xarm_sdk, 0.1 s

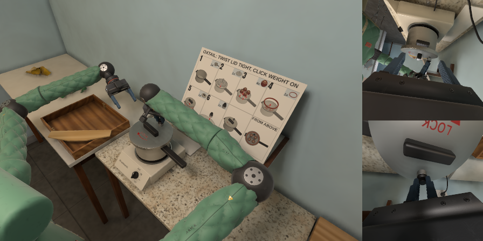R 715 143 1026, 32 12 -94, -34 94 0, 17. L 687 361 1039, -11 -81 -58, 99 -13 0, 85. Camera 173 -434 1716, 58 48 -66, 64 -76 1
right.set_servo_cartesian([715.4, 142.9, 1026.2, -179.9, 20.2, -159.9])
right.set_gripper_position(133)
left.set_servo_cartesian([686.6, 361.0, 1039.2, 179.6, 54.8, 82.1])
left.set_gripper_position(656)

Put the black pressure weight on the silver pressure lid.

right.set_servo_cartesian([715.3, 143.2, 1015.6, -179.9, 19.8, -159.8])
right.set_gripper_position(0)
left.set_servo_cartesian([686.5, 360.9, 1039.3, 179.6, 54.8, 82.1])
